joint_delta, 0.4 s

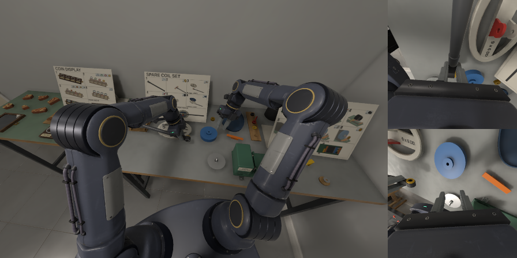R joints 17 29 7 83 -3 78 -9, 469 -269 121, -17 37 -91, 0 -93 -37, 36. L joints -40 47 -18 82 9 60 91, 475 -52 94, -7 -21 -98, 93 -36 1, 17. Torso joints 489. Base. Camera 49 -20 649, 64 -15 -76, -23 -97 0

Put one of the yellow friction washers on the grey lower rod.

R446478394495437453805500 L599519502458646593633483 B500500500
